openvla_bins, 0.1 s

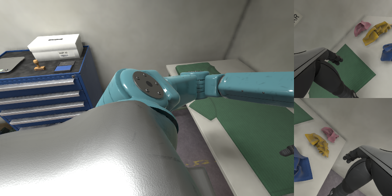R 501 433 26, 0 73 68, 99 -8 9, 96, tips 15 -12 123, 21 106 124, 4 106 125. L 417 136 358, 0 73 68, -99 8 -9, 96, tips 15 12 123, 21 -106 124, 4 -106 125. Base. Head 83 43. Camera 1463, 0 -73 -68

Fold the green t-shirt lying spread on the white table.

128 128 128 128 128 128 255 128 128 128 128 128 128 128 128 128 128 128 128 128 128 128 255 128 128 128 128 128 128 128 128 128 126 137 128 128 128
